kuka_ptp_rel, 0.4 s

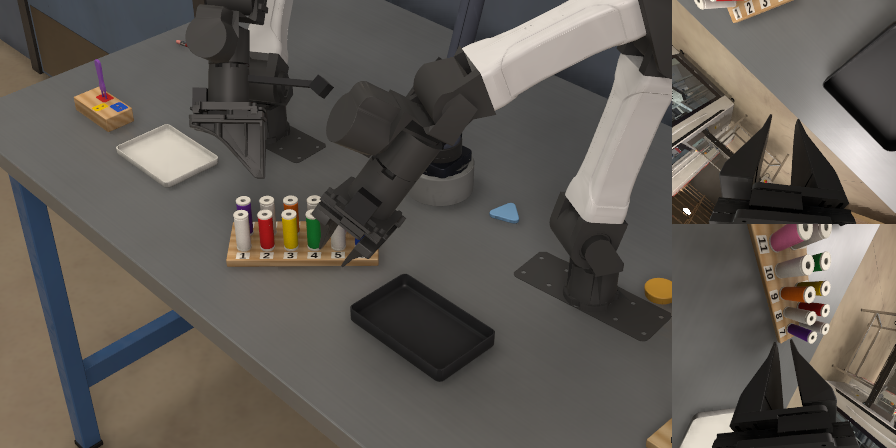R joints 28 -47 153 38 83 78, 217 -144 877, 46 38 -80, 58 55 60, 17. L joints 32 -15 126 34 88 53, 312 97 917, 48 -33 -81, -22 85 -48, 31. Camera 1056 846 1739, -57 -57 -60, -69 72 -3

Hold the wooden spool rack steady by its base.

L: PTP_REL {A1 7.17, A2 7.35, A3 -7.08, A4 0.94, A5 2.06, A6 -10.55}
L: GRIP(28.0)
